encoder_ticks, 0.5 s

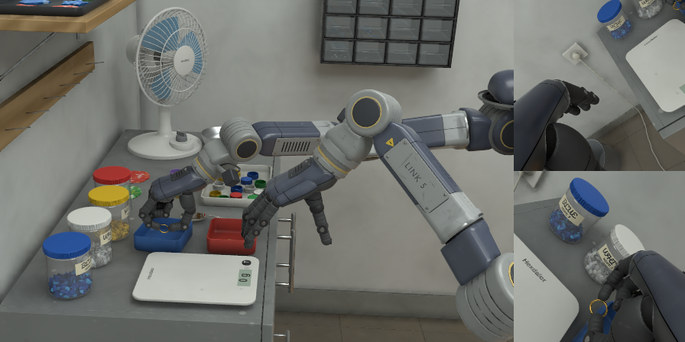R joints -8 86 -62 23 46 -50 17, 781 13 864, 20 0 -98, 95 26 20, 8, tips 18 30 107, 18 62 108, 6 44 67, -10 42 60, -21 40 54. L joints 49 89 -53 93 66 -98 33, 539 255 989, 0 0 -100, -100 0 0, 96, tips 15 12 123, 21 -106 124, 4 -106 125, -13 -107 122, -28 -104 102. Torso joints 415. Camera 553 1213 1481, 4 -93 -37, -100 -5 2
1960,3021,1347,2313,2573,1476,2243,8,18,30,107,18,62,108,6,44,67,-10,42,60,-21,40,54,2611,3055,1448,3109,2798,935,2429,96,15,12,123,21,-106,124,4,-106,125,-13,-107,122,-28,-104,102,415

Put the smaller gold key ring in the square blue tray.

2046,2994,1327,2348,2625,1553,1961,5,17,31,106,18,59,107,6,44,68,-10,42,60,-21,40,54,2612,3052,1447,3111,2796,937,2429,96,15,12,123,21,-106,124,4,-106,125,-13,-107,122,-28,-104,102,417
